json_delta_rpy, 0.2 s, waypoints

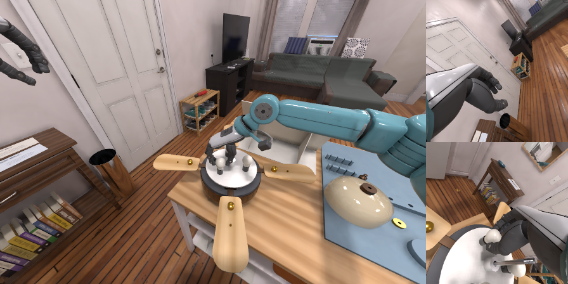R 507 -25 188, 0 0 -100, 16 99 0, 29, tips 14 24 125, 21 69 126, 4 67 126. L 507 389 466, 34 1 -94, -94 -5 -34, 26, tips 15 -26 124, 21 -68 125, 5 -68 125. Base. Head 0 39. Camera 174 0 543, 78 0 -63, 0 -100 0

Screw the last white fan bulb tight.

{"right": {"rotation": {"roll": 0.0, "pitch": 0.0, "yaw": -20.0}, "grip": 0.13, "thumb": {"thumb_x": 2.0, "thumb_y": 13.0, "thumb_z": -3.0}, "index": {"index_x": 0.0, "index_y": -9.0, "index_z": -2.0}, "middle": {"middle_x": 0.0, "middle_y": -3.0, "middle_z": -1.0}}, "left": {"position": {"x": -0.3, "y": -0.3, "z": 0.3}, "grip": 0.27, "thumb": {"thumb_x": -0.2, "thumb_y": 0.2, "thumb_z": 0.0}, "index": {"index_x": 0.0, "index_y": -0.6, "index_z": 0.0}, "middle": {"middle_x": -0.1, "middle_y": 0.5, "middle_z": 0.0}}, "head": {"pan": -0.1, "tilt": 0.1}}
